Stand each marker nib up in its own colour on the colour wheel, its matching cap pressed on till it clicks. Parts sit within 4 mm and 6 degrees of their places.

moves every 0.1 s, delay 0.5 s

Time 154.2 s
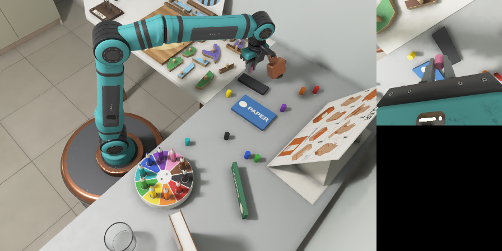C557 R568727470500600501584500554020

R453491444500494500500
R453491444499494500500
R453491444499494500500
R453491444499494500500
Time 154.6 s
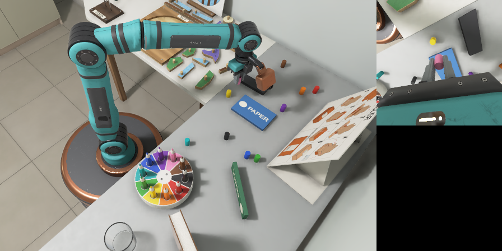C557 R553725451500600500581500559020

R453491444499495501500
R454492444499495501500
R454492444499495500500
R454492444499494500500
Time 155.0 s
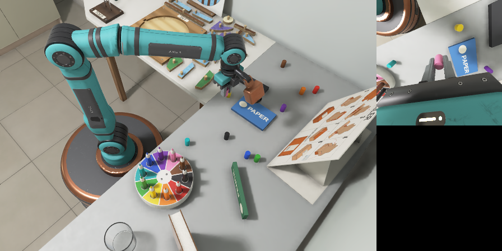C557 R538722433500600501577499564020

R453492444499494500500
R453492444499494500500
R453492444499495500500
R454493445499495501500
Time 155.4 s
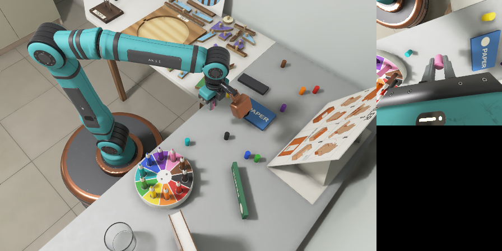C557 R521719412500600501572500569020

R457494448499495501500
R461494452499495501500
R467495460
R472495467499497500500
